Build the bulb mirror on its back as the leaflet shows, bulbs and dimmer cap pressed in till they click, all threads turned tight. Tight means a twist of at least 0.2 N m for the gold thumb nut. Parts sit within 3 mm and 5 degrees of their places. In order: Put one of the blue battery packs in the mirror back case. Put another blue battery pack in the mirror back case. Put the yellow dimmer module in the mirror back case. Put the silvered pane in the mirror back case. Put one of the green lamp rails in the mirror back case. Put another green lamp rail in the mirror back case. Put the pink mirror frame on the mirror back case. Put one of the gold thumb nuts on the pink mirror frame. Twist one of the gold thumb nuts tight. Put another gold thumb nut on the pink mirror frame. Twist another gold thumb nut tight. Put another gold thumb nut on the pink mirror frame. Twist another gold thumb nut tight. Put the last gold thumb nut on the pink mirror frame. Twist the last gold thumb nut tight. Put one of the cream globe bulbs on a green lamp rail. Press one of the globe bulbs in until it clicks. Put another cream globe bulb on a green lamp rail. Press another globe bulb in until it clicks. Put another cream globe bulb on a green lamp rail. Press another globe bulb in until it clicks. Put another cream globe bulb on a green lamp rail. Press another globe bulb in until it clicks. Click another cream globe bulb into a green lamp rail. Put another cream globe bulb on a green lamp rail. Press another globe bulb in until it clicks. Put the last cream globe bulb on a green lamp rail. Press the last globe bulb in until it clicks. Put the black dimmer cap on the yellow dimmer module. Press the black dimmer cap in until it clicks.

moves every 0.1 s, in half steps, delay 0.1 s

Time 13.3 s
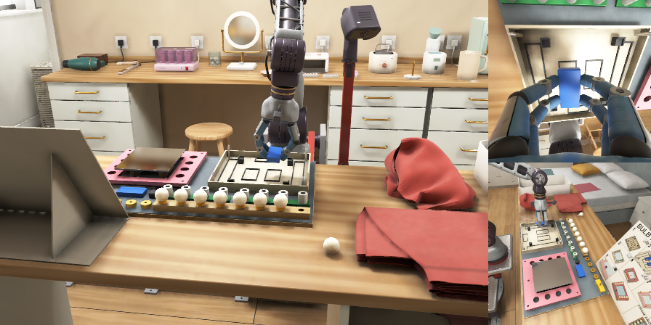C522 R517610532489599508402488514029t518478646i518523646m482522646r482478646e533510614

R498518503
R499510502
R500506500
hold
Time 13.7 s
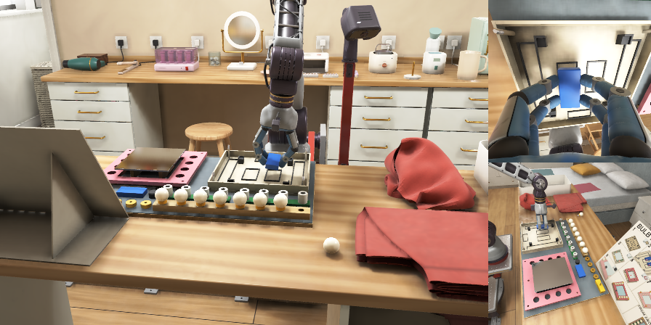C522 R517614533489599508402488515029t518478646i518523646m482522646r482478646e533510612

hold
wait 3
R500512503497500500500
R500526507
R500526507
